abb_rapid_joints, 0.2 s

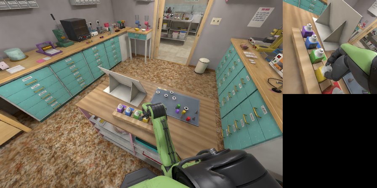R joints 4 1 129 -95 1, 456 -159 110, 0 0 -100, 100 -1 0, 15, tips 14 27 124, 23 56 126, 6 57 125, -10 43 56. Torso joints 769. Base. Head -17 46. Camera 127 -24 686, 67 -21 -72, -30 -95 0
MoveAbsJ [3.8,0.6,128.8,-95.5,0.9], vmax, fine, tool0;
g_MoveTo 15.3;
Set_thumb [14.3,26.6,124.4];
Set_index [23.4,56.5,125.6];
Set_middle [5.7,57.4,125.1];
Set_ring [-10.0,42.7,55.7];
Set_torso [769.0];
Set_base [0.0,0.0,0.0];
Set_head [-17.3,45.9];

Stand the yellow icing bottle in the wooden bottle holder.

MoveAbsJ [3.9,0.5,128.7,-95.7,0.8], vmax, fine, tool0;
g_MoveTo 16.8;
Set_thumb [14.3,24.6,124.4];
Set_index [23.4,58.5,125.7];
Set_middle [5.7,59.4,125.1];
Set_ring [-9.9,41.9,56.4];
